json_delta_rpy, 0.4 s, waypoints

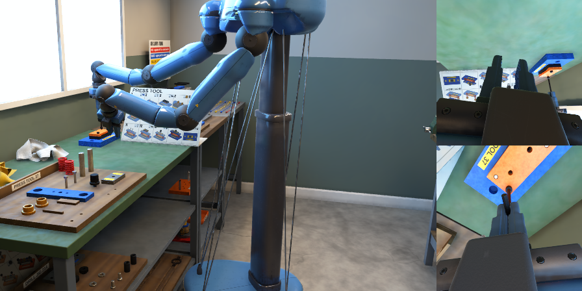R 557 -646 999, 0 0 -100, 94 34 0, 5. L 526 -163 991, -15 -59 -79, 84 -50 21, 22. Base. Camera 655 1598 1376, -31 -92 -24, -95 31 2

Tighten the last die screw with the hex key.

{"right": {"position": {"x": -1.1, "y": 0.8, "z": 0.9}, "rotation": {"roll": -0.1, "pitch": -0.1, "yaw": -11.0}, "grip": 0.00}, "left": {"position": {"x": -0.1, "y": 0.1, "z": 0.1}}}
